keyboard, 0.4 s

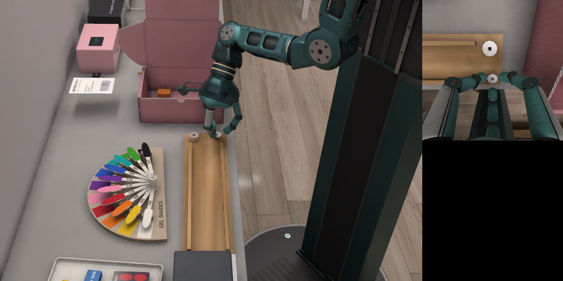R 39 856 1084, 0 100 0, 48 0 88, 28, tips 0 -22 153, 19 11 153, -19 11 153. Base. Camera 897, 2 64 77, 100 -3 0

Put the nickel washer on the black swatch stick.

> f13
